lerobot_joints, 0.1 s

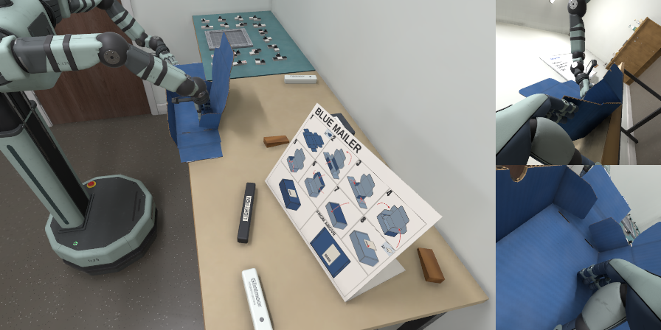R joints 96 -6 3 51 -36 -27 -53, 583 -16 795, 2 -3 -100, 17 99 -3, 81, tips 13 -7 104, 18 87 105, 3 87 105, -10 87 102. L joints 80 63 39 78 -48 -46 -95, 463 273 829, 26 -60 -76, -30 70 -65, 81, tips 13 10 103, 17 -89 104, 3 -89 106, -11 -90 102. Torso joints 719. Base. Camera 598 -1027 1511, 12 69 -71, 99 -16 1
{"right_j1.pos": 95.5, "right_j2.pos": -6.0, "right_j3.pos": 2.7, "right_j4.pos": 50.7, "right_j5.pos": -36.0, "right_j6.pos": -27.4, "right_j7.pos": -52.9, "right_grip.pos": 100, "right_thumb_x.pos": 13.1, "right_thumb_y.pos": -7.5, "right_thumb_z.pos": 103.9, "right_index_x.pos": 18.0, "right_index_y.pos": 86.9, "right_index_z.pos": 105.0, "right_middle_x.pos": 3.3, "right_middle_y.pos": 86.7, "right_middle_z.pos": 104.8, "right_ring_x.pos": -10.1, "right_ring_y.pos": 86.5, "right_ring_z.pos": 102.4, "left_j1.pos": 80.2, "left_j2.pos": 63.1, "left_j3.pos": 38.7, "left_j4.pos": 78.4, "left_j5.pos": -47.8, "left_j6.pos": -45.8, "left_j7.pos": -94.8, "left_grip.pos": 100, "left_thumb_x.pos": 12.6, "left_thumb_y.pos": 10.3, "left_thumb_z.pos": 103.0, "left_index_x.pos": 17.3, "left_index_y.pos": -89.0, "left_index_z.pos": 104.2, "left_middle_x.pos": 3.5, "left_middle_y.pos": -88.7, "left_middle_z.pos": 105.6, "left_ring_x.pos": -10.6, "left_ring_y.pos": -90.2, "left_ring_z.pos": 102.4, "t1.pos": 718.8, "forward.pos": 0.0, "left.pos": 0.0, "turn_left.pos": 0.0}

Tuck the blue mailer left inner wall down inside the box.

{"right_j1.pos": 93.7, "right_j2.pos": -6.9, "right_j3.pos": 2.5, "right_j4.pos": 48.3, "right_j5.pos": -34.0, "right_j6.pos": -29.3, "right_j7.pos": -51.9, "right_grip.pos": 100, "right_thumb_x.pos": 13.3, "right_thumb_y.pos": -7.3, "right_thumb_z.pos": 103.9, "right_index_x.pos": 18.0, "right_index_y.pos": 87.0, "right_index_z.pos": 105.3, "right_middle_x.pos": -0.9, "right_middle_y.pos": 95.7, "right_middle_z.pos": 105.1, "right_ring_x.pos": -10.0, "right_ring_y.pos": 86.7, "right_ring_z.pos": 102.4, "left_j1.pos": 92.4, "left_j2.pos": 60.9, "left_j3.pos": 32.5, "left_j4.pos": 83.0, "left_j5.pos": -39.7, "left_j6.pos": -45.1, "left_j7.pos": -96.0, "left_grip.pos": 100, "left_thumb_x.pos": 12.8, "left_thumb_y.pos": 10.7, "left_thumb_z.pos": 103.0, "left_index_x.pos": 17.2, "left_index_y.pos": -89.2, "left_index_z.pos": 104.4, "left_middle_x.pos": 3.4, "left_middle_y.pos": -89.3, "left_middle_z.pos": 105.2, "left_ring_x.pos": -10.6, "left_ring_y.pos": -90.2, "left_ring_z.pos": 102.4, "t1.pos": 718.1, "forward.pos": 0.0, "left.pos": 0.0, "turn_left.pos": 0.0}
